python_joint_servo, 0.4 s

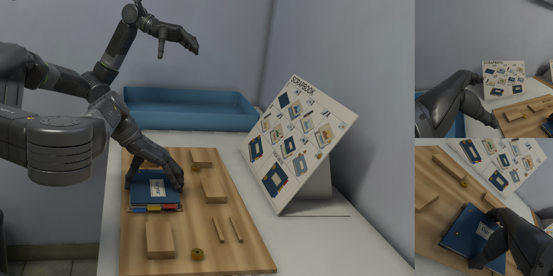R joints 105 46 -98 129 51 -83 86, 466 -141 31, 3 -4 -100, 100 0 3, 96, tips 16 -16 121, 21 111 121, 4 108 125, -13 109 120, -28 102 104. L joints 65 42 3 101 76 -88 39, 547 282 292, 21 -72 -66, -96 -3 -28, 96, tips 15 12 123, 21 -106 124, 4 -106 125, -13 -107 122, -28 -104 102. Torso joints 183. Base. Camera 405 -1064 521, 18 92 -36, 98 -16 10
right.servo_j([1.824, 0.803, -1.709, 2.256, 0.894, -1.454, 1.508])
right.gripper.move(0.096)
right.move_thumb(0.016, -0.016, 0.121)
right.move_index(0.021, 0.111, 0.121)
right.move_middle(0.004, 0.108, 0.125)
right.move_ring(-0.013, 0.109, 0.120)
right.move_little(-0.028, 0.102, 0.104)
left.servo_j([1.129, 0.740, 0.048, 1.762, 1.329, -1.527, 0.673])
left.gripper.move(0.096)
left.move_thumb(0.015, 0.012, 0.123)
left.move_index(0.021, -0.106, 0.124)
left.move_middle(0.004, -0.106, 0.125)
left.move_ring(-0.013, -0.107, 0.122)
left.move_little(-0.028, -0.104, 0.102)
torso.move(0.183)
base.move(0.000, 0.000, 0.000)

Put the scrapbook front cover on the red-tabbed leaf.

right.servo_j([1.817, 0.798, -1.712, 2.256, 0.882, -1.456, 1.516])
right.gripper.move(0.095)
right.move_thumb(0.014, -0.011, 0.122)
right.move_index(0.020, 0.108, 0.122)
right.move_middle(0.005, 0.102, 0.126)
right.move_ring(-0.012, 0.106, 0.121)
right.move_little(-0.028, 0.102, 0.103)
left.servo_j([1.129, 0.739, 0.047, 1.761, 1.329, -1.527, 0.672])
